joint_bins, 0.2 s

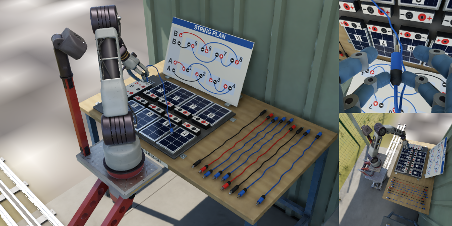R joints -53 29 106 -43 50 -12, 657 363 275, 45 -27 -85, 0 95 -30, 43, tips 18 -29 147, 18 30 147, -18 14 145, -18 -14 145. Torso joints 513. Camera -415 -1007 1267, 55 60 -58, 71 -70 -6

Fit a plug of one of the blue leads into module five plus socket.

129 148 114 115 114 147 87 128 128 128 128 128 128 128 128 128 128 128 128 128
